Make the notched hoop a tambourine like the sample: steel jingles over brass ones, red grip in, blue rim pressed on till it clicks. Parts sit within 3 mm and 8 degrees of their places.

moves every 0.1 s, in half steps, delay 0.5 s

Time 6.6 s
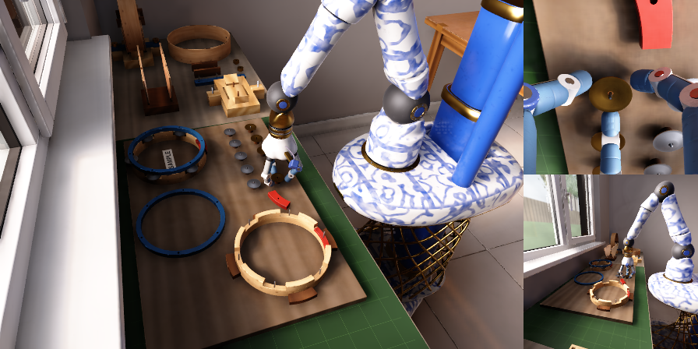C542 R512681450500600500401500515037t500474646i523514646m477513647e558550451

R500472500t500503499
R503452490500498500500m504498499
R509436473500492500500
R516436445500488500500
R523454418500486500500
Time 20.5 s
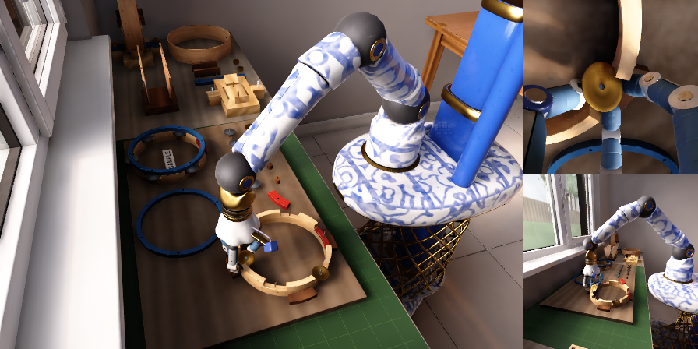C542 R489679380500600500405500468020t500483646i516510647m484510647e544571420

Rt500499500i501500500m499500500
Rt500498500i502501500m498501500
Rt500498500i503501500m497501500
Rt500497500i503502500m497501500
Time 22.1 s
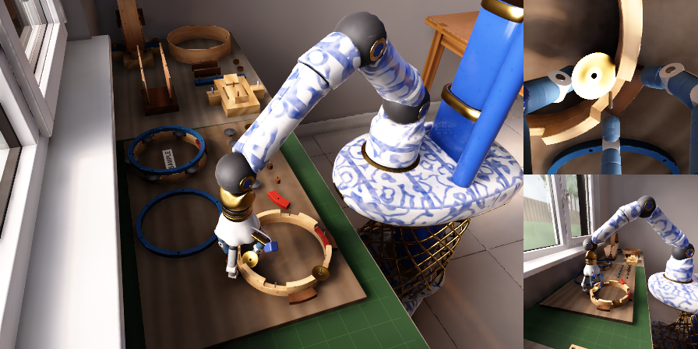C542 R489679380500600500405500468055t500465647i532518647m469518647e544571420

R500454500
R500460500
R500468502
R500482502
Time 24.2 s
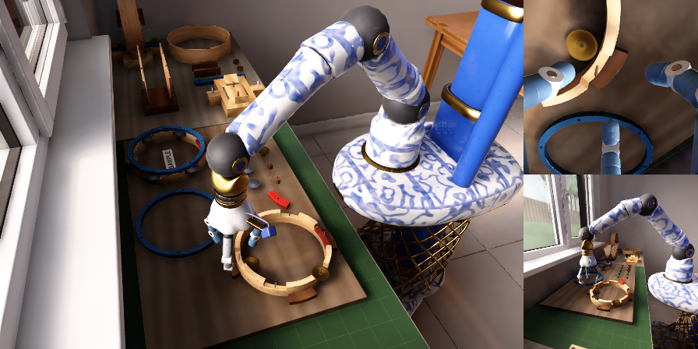C542 R486666376500600500409500457073t500455647i538522647m462522647e544570422

hold
R500518500
R500540500
R500558500
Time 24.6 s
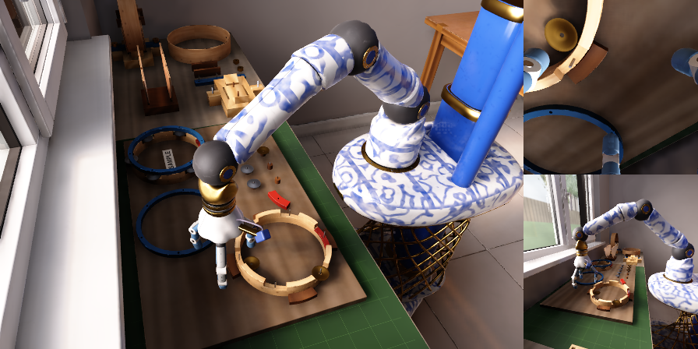C542 R482666371500600501416501446115t500434647i557533647m444533647e541575419

R500564500
R500556500
R500540500
R500520502
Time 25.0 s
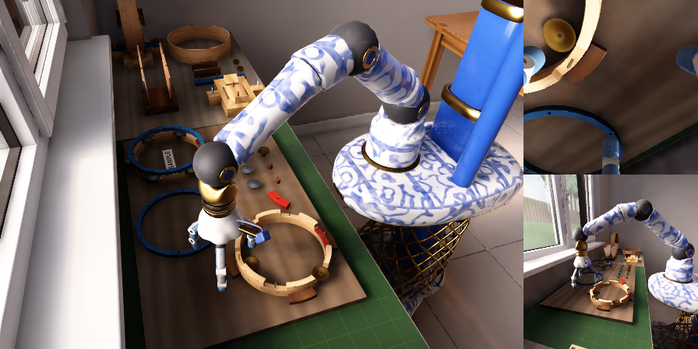C542 R482668371500600500416500446119t500433647i558534647m441534647e540575419

hold
R504504500t500501500
R508504501498498502500
R514504501t500502500
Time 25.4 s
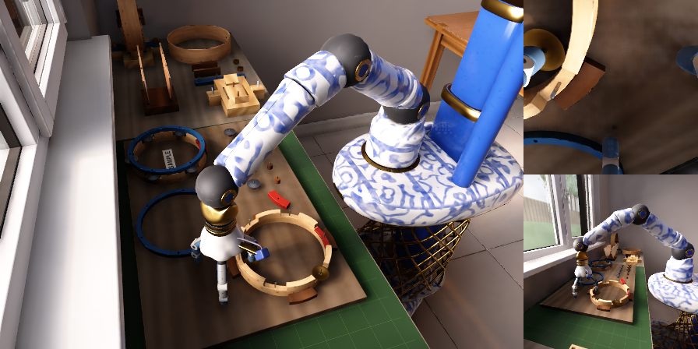C542 R482680371500600501416501446119t500433647i558534647m441534646e538580417

R518504504
R520502502
R522500502t500502501
R524500503
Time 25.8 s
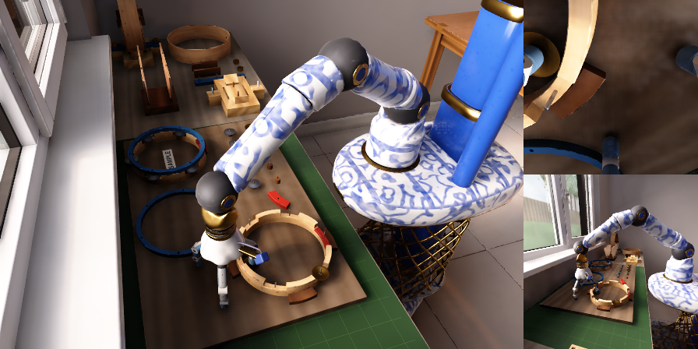C542 R482682371501600501416501446119t500432646i558534647m441534646e537581416

R524500503
R522500504t500499500
R518498504
R510494501
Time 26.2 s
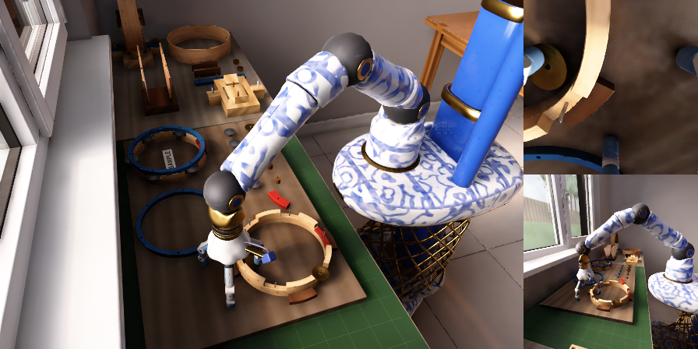C542 R486683372501600500416501445119t500432646i558534647m441534646e539579417

R500488500
R498474500
R498458500
R500446500
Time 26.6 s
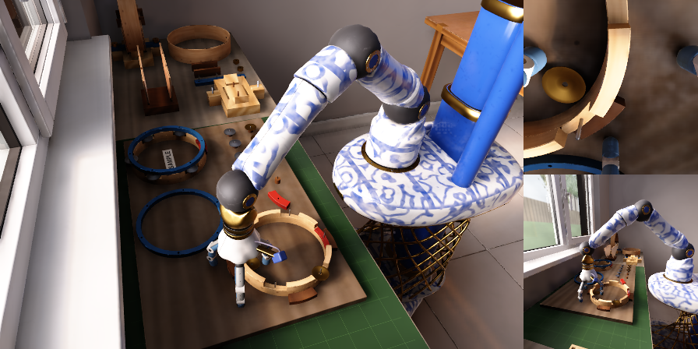C542 R491683372500600500417500445118t500433647i559534647m441534646e542575417

R500444500
R500462500
hold
hold
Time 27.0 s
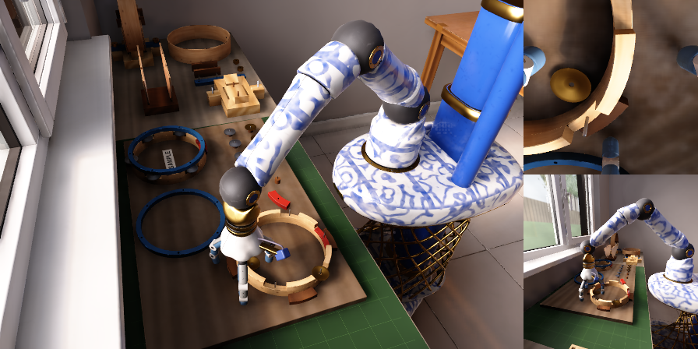C542 R491680372500600500416500445119t500433647i559534647m441534646e543574418

hold
R484500498
R466502496
R456516495
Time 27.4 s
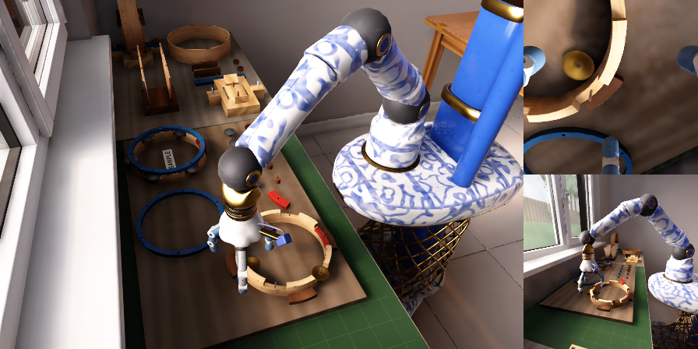C542 R491670372500600500416500445119t500433647i559534647m441534646e545569421

R456532495
R472546495
R490554499
R500546500
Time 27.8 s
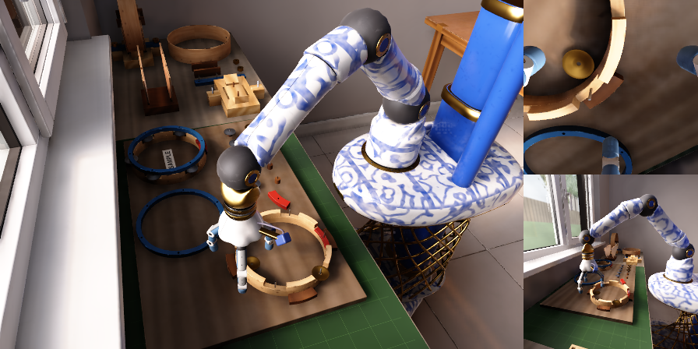C542 R490670372500600500416500445119t500433647i559534647m441534646e545570420

R500532500
R500516500
hold
hold
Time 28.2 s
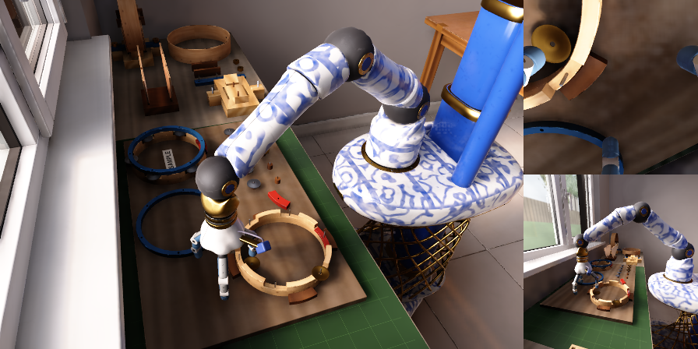C542 R482676371501600500416501445119t500433647i559534647m441534646e538578418

hold
R502504502497500506500
R502502502495500508500
R504502500
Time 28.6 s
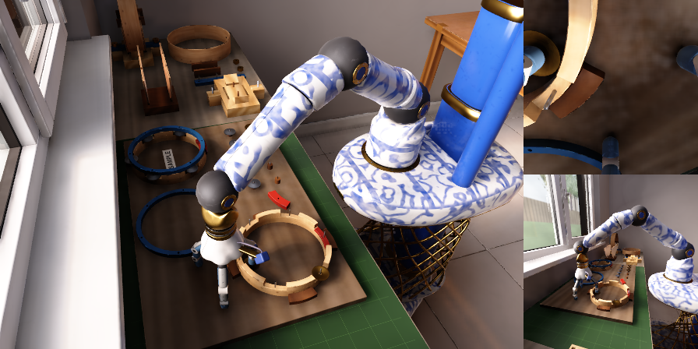C542 R482682371501600500416501445119t500432646i559534647m441534646e537581416

R506504501
R508504501498500504500
R510504501
R508504501
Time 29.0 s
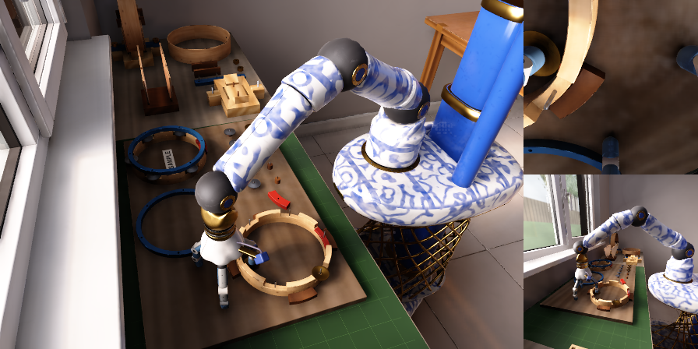C542 R482682371501600501416501445119t500433646i559534647m441534646e537581416

Rt500502501
hold
hold
R500496500t500503501
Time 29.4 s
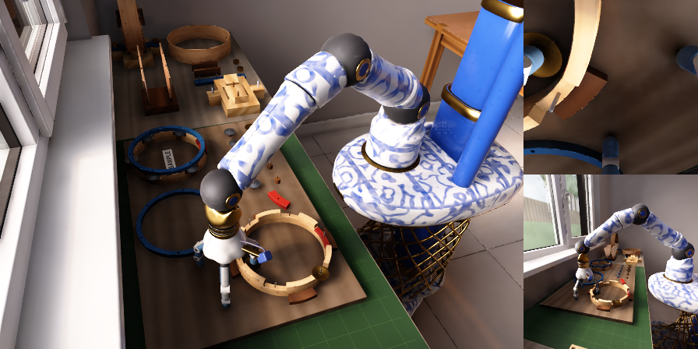C542 R483682371499600499416499445120t500432646i559534647m441534646e538579417

R500490500
R496486504498494502500
R491484507498488502500t500500499
R485490512500482502500t500499499
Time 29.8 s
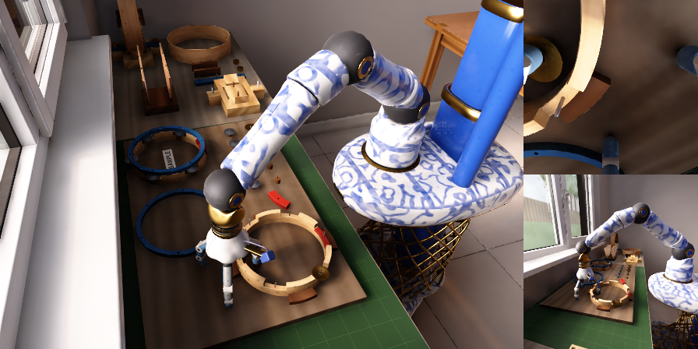C542 R484682371499600499416499445120t500431646i559534647m441534646e539579417

R480496516500476500500
R485506512500482500500
R491514509500492500500
R498514504500496500500
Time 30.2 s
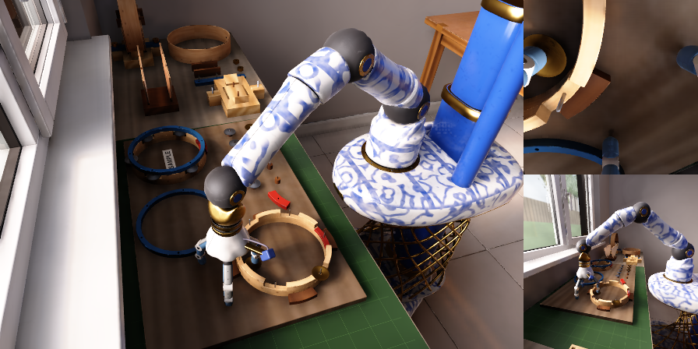C542 R484680372498600499417498444118t500434647i559534647m441534646e539577418

R498510500
R500506496
R501502490
R501500486
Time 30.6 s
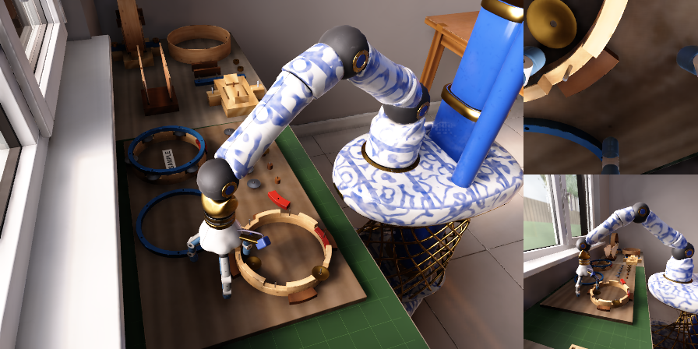C542 R480680374498600498426497433119t500433646i559534647m441534646e537577420

R504500482
R506500481
R506500481
R506498481
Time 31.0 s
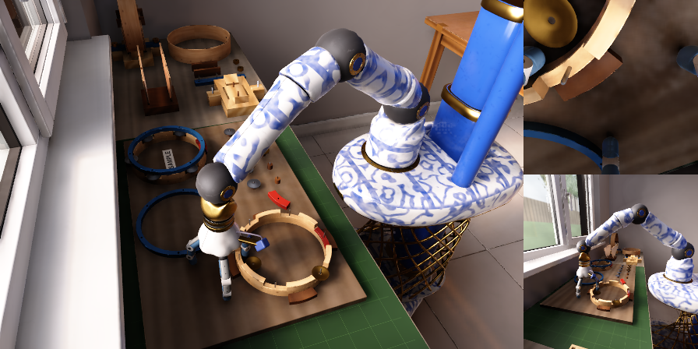C542 R480682374498600498427497431119t500433646i559534647m441534646e536579420

R506498483
R508500485
R505500487
R503500492
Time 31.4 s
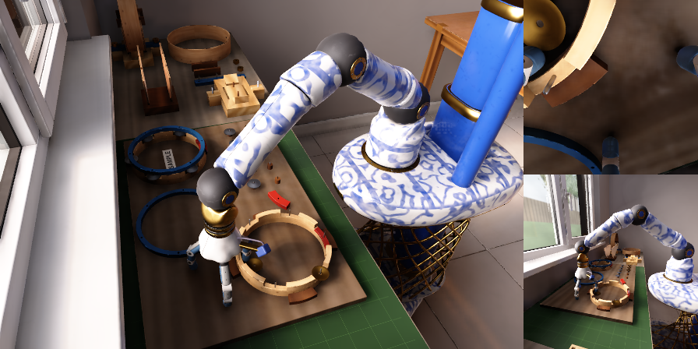C542 R480682371498600498427497431119t500433646i559534647m441534646e536580418

hold
hold
R508500497500496500500
R517500494500492500500
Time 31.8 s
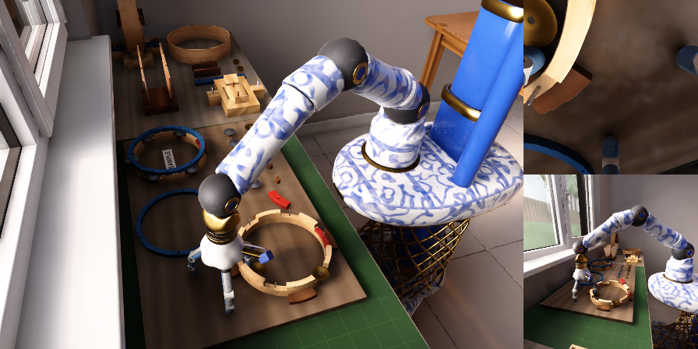C542 R482682367498600498427497431119t500433646i559534647m441534646e537581416

R523498492500492500500
R525498491500492500500
R525498491500490500500
R521500490500490500500
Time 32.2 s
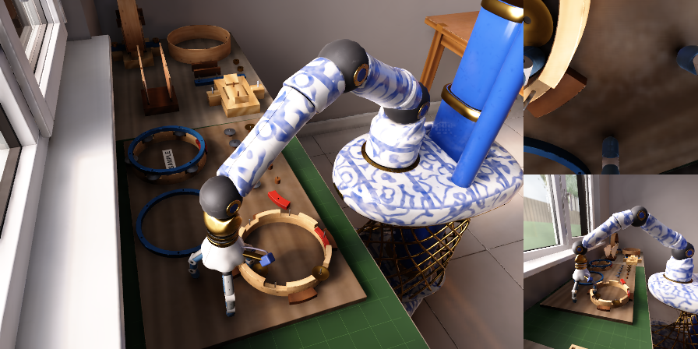C542 R482682366498600498427497431119t500433646i559534647m441534646e537582416

R512500483500490500500
R503500474500490500500
R505500470500492500500
R513500469500492500500
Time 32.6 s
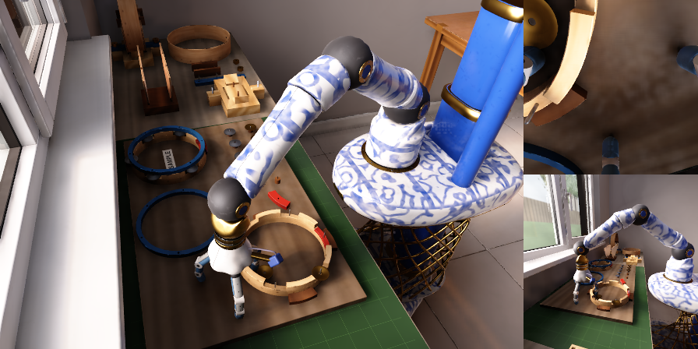C542 R487682364498600498431497427119t500433646i559534647m441534646e539580415

R521498474
R522500482
R518500498
R513500511
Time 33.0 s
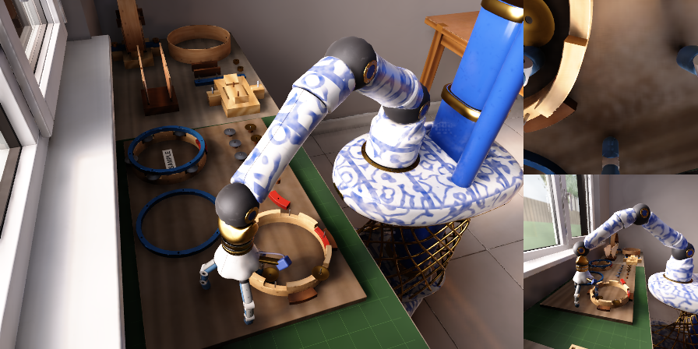C542 R489682361498600498437497422119t500433646i559534647m441534646e540581414

R510498519
R510498521
R510500521
R510500519
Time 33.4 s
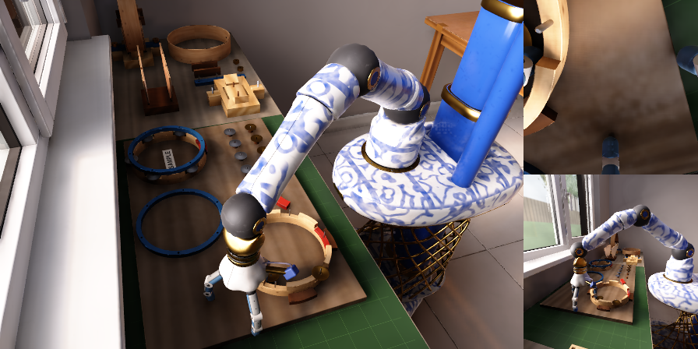C542 R493682355498600498440497420119t500433646i559534647m441534646e541582411

R506500515
R503498508
R502494502
R500488498
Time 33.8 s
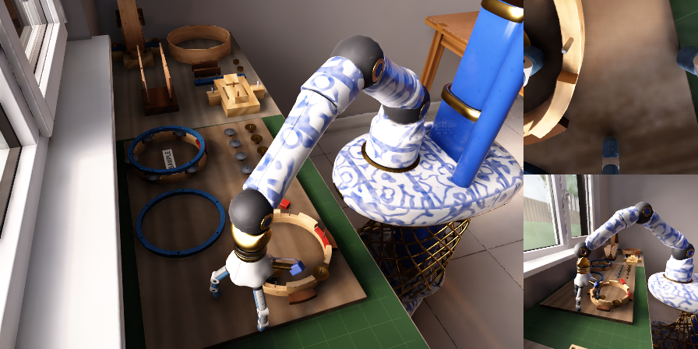C542 R496682358498600498440497420119t500433646i559534647m441534646e543578413

R498474498
R500460500
R500448500
R500448500
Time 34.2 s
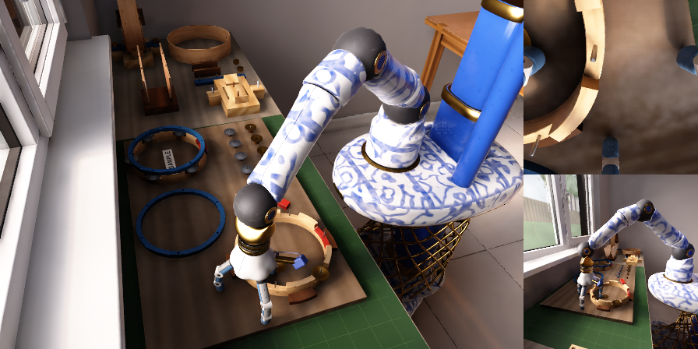C542 R497682361498600498440497420119t500433646i559534647m441534646e543576415

R500466500
hold
hold
hold
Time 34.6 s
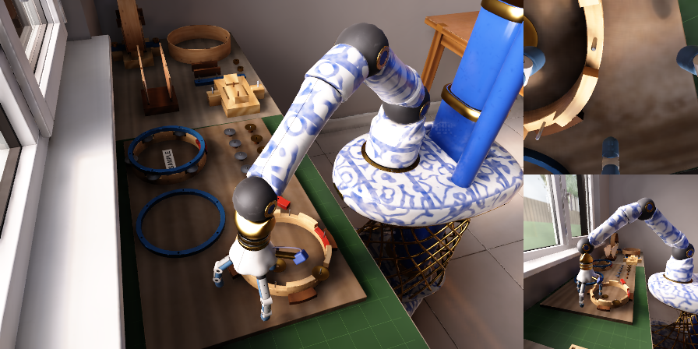C542 R497677361498600498440497420119t500433646i559534647m441534646e545574416

R508500515500508500500t500503500i498499500m503499500
R521500530500518498500t500508500i493496500m508496500
R533498548502530498500t500512500i490494500m511494500
R538500556502536498500i490494500m511494500
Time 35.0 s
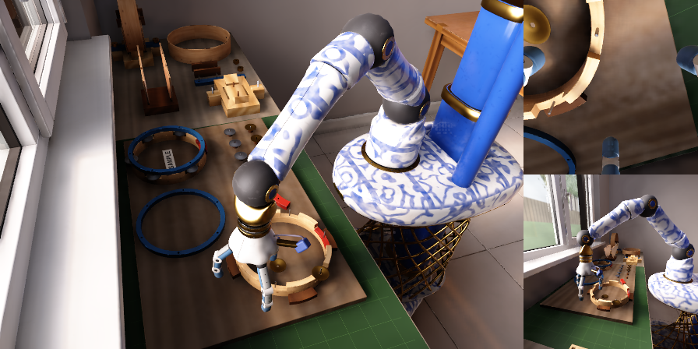C542 R497669361498600498440497420119t500433646i559534647m441534646e546571418

R540500561502538498500t500506500i490494500m511494500
R536500556502536498500t500504500i490494500m511494500
R529500545502528498500t500504500i490494500m511494500
R521500530502520496500t500506500i490494500m510494500
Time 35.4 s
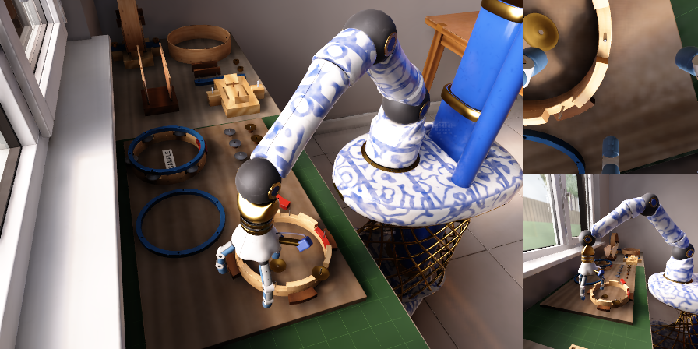C542 R499670364499600498435498424113t500436646i556532647m444532646e548569419

R510500517502512498500t500508500i489494500m510494500
Rt500511500i489494500m509495500
Rt500512500i495497500m504497500
Rt500512500i496498500m503498500
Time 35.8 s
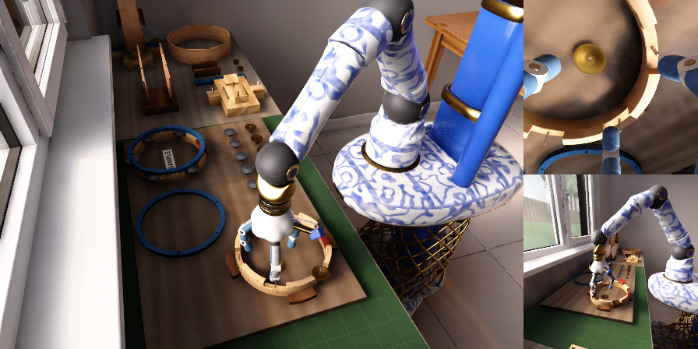C542 R507670376499600499417499445086t500446646i544525647m458525646e555561425

Rt500501500i496498499m503498500
Rt500503499i491495498m508495498
R502504498500496500500t500503500i499500500m501500500
R503518492500488500500t500504500i499499500m501499500
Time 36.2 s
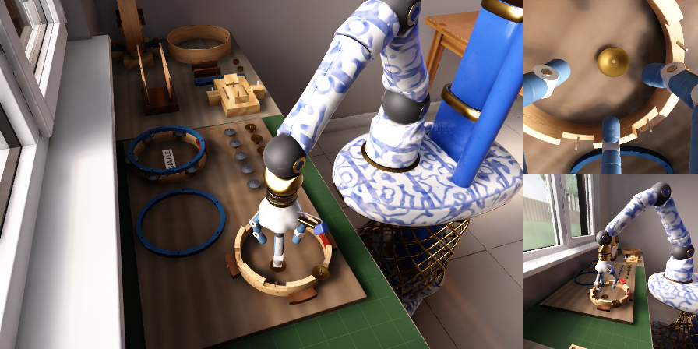C542 R510670381500600500412500453061t500455647i531518647m470518646e557558427

R503532490500480500500t500499501i504502501m497502501
R503546494500474500500t500502500
R502550498498472500500t500502500
R500542500498476500500
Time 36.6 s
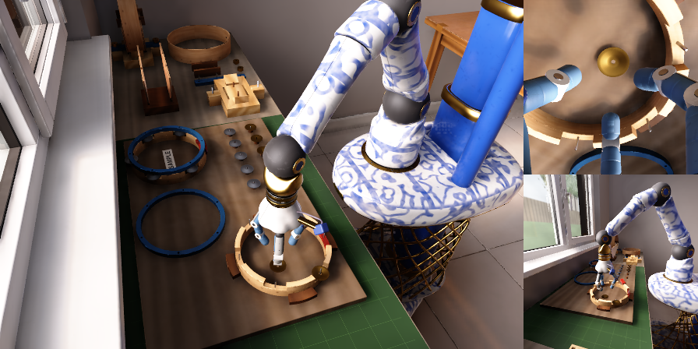C542 R510670381500600500412500453047t500463646i525515646m474515646e557559427

R498528502500484500500
R500512500500492500500
hold
hold
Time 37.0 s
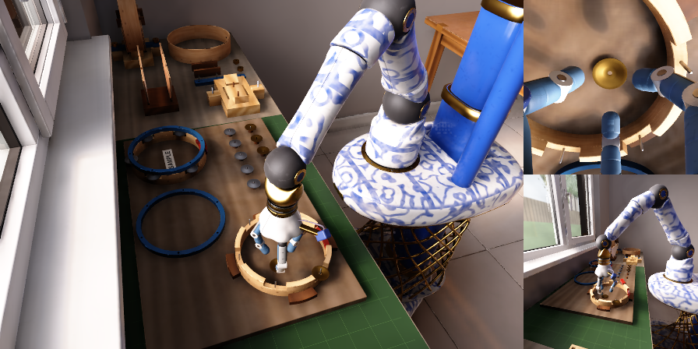C542 R511676379500600501419500442047t500466647i526515647m474515646e554561424

Rt500504500i497498500m503498500
Rt500505500i496498500m504498500
Rt500505500i496498500m504498500
Rt500505500i496498500m504498500
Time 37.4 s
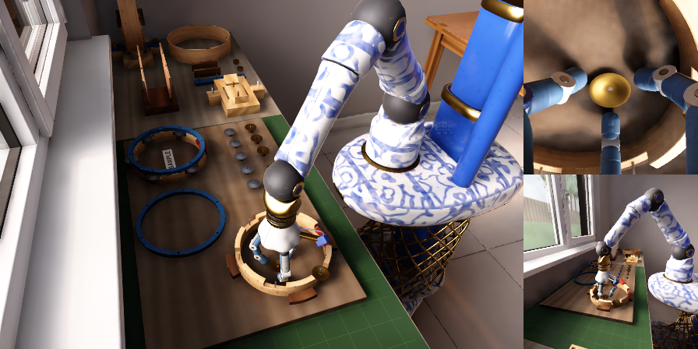C542 R511683379500600500427500431046t500468647i527515646m473515646e551564423

Rt500505500i496498500m504498500
Rt500505500i496497500m504498500
Rt500505500i496497500m504498500
R500502500t500499500i496497500m500499500
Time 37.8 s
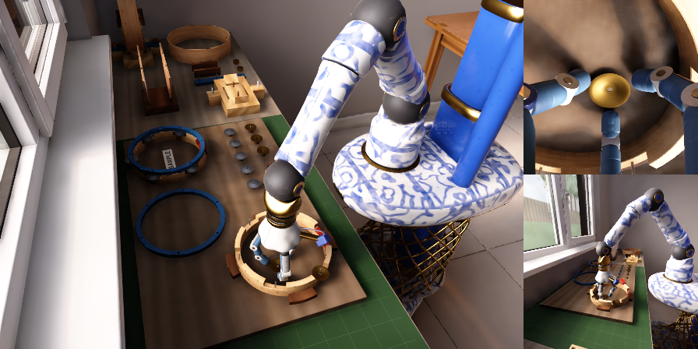C542 R511683379500600500427500431040t500472647i524514647m476514646e551564423

Rt500503498i496498498m504498498
Rt500504498i495498498m505497498
R500500500i496498498
R500498500
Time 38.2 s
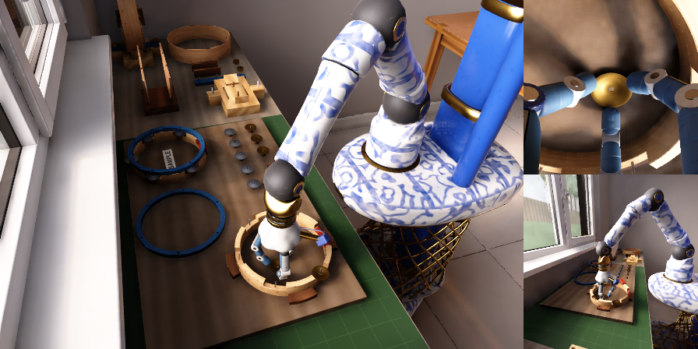C542 R511683379500600500427500432030t500478647i520512647m479512647e551564423

R500494500t500502500i498498499
R500486502m502499499
R500478502
R500466500
R496452500500502500500
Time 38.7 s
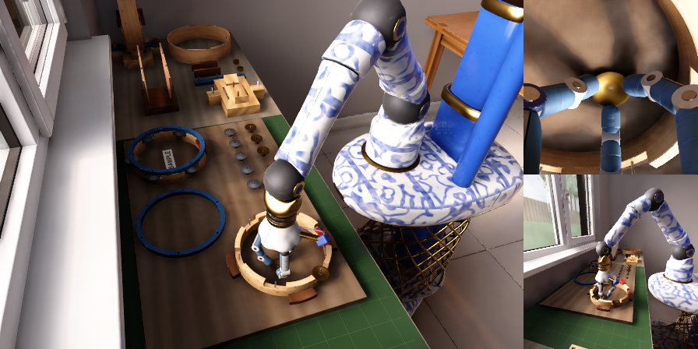C542 R511682379500600500427500432023t500481645i517510645m483510645e551564423

R488440501500510500500
R474440499500518500500
R456458499500526500500
R438476499500534500500
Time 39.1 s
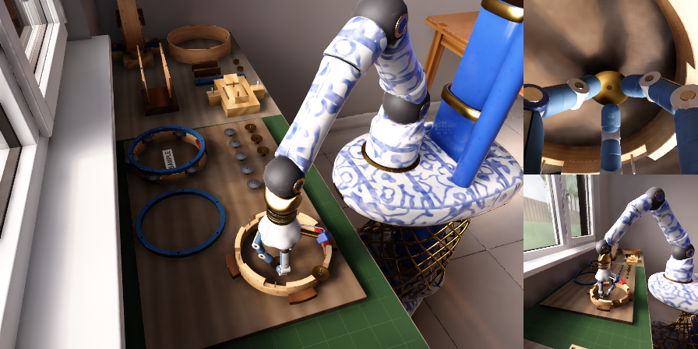C542 R511680379500600500427500432021t500482646i517510645m484510645e552563424

R432486501500538500500
R436488499500536500500
R446490500500530500500
R462494500500522500500
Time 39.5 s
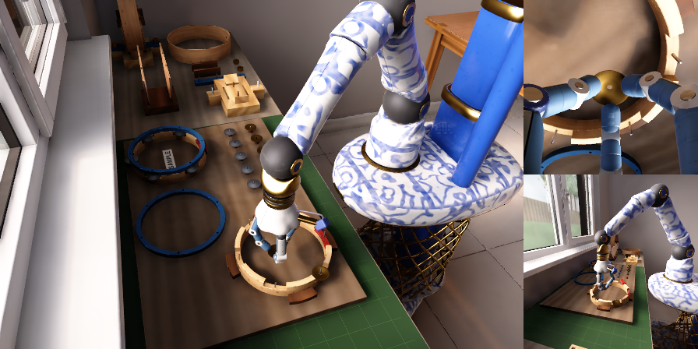C542 R508668379500600500423500437021t500482646i517509645m484510645e555559427

R480496502
hold
hold
hold
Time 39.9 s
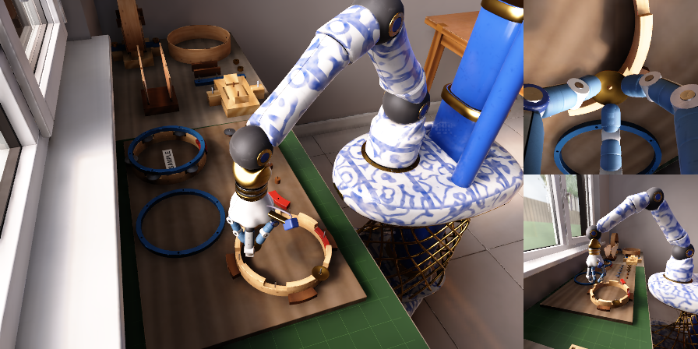C542 R494664379500600500409500459021t500482646i517509645m484510645e550563425

R502512498
R502524496
R502528498
R502524500
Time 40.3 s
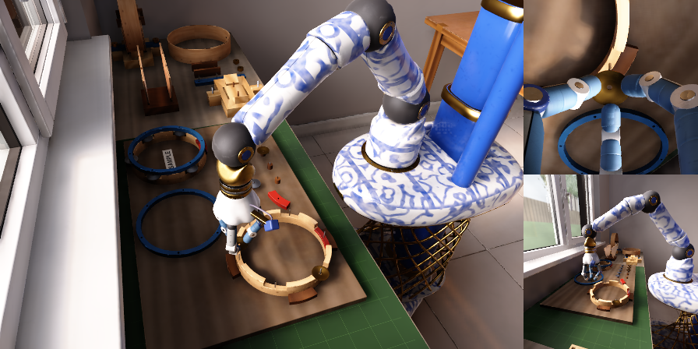C542 R489663379500600500405500468021t500482646i517509645m484510645e547566424

R500518500
R500512500
R500508500
R498502502
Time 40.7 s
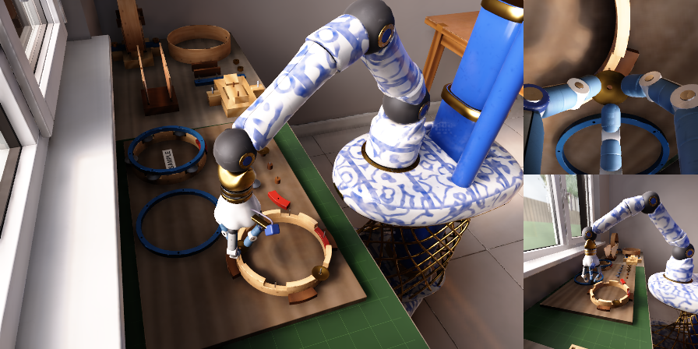C542 R489667379500600500405500468021t500482646i517509645m484510645e547566424

R498500502
hold
hold
hold
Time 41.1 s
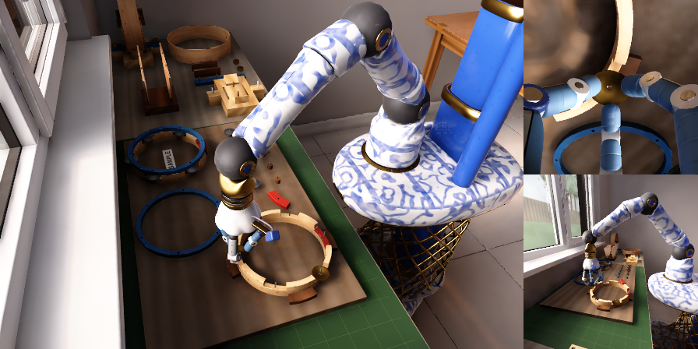C542 R489670379500600500405500468021t500482646i517509645m484510645e546568423

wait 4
R500502500
hold
R500502500
R498504502
R498504502
R500504500
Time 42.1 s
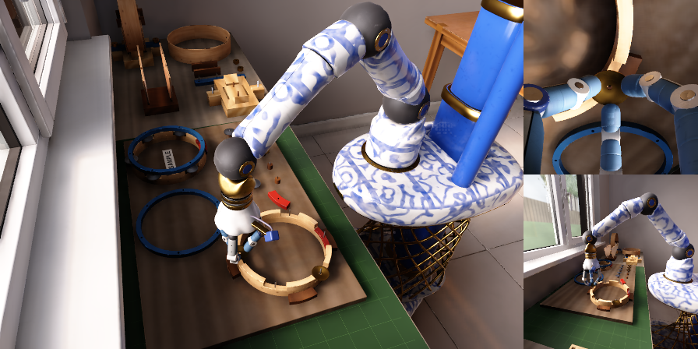C542 R489670379500600500405500468021t500482646i517509645m484510645e545568423

R500506500
R500510500
R500516500
R502518500
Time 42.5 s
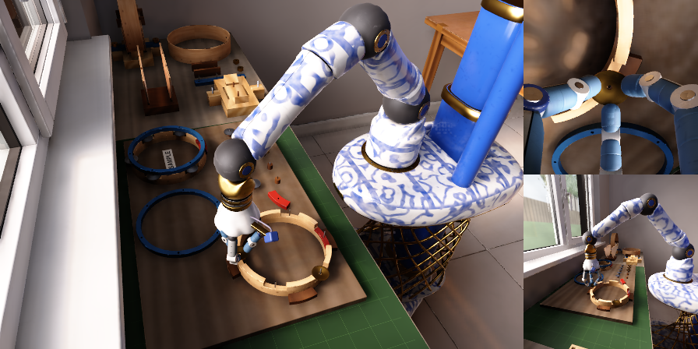C542 R489671379500600500405500468021t500482646i517509645m484510645e545568423

R500516500
R500512500
R500506500
hold
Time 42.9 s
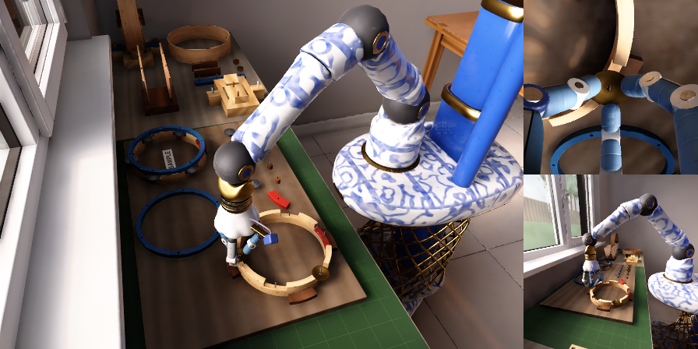C542 R489673379500600500405500468021t500482646i517509645m484509645e545569422

hold
Rt500500499i499500500m501500500
R500498500t500495501i504502501m496502501
R500496500t500489501i509505501m491505501
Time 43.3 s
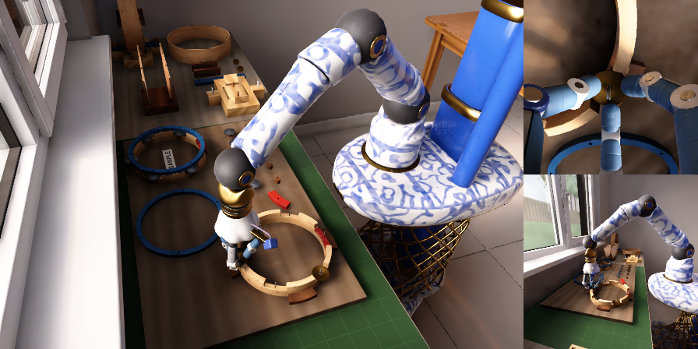C542 R489676379500600500405500468021t500482646i516509645m484509645e544570421

R500492502t500488501i510506501m490506501
R502476504
R503460512
R506458541i502501500
R508468571
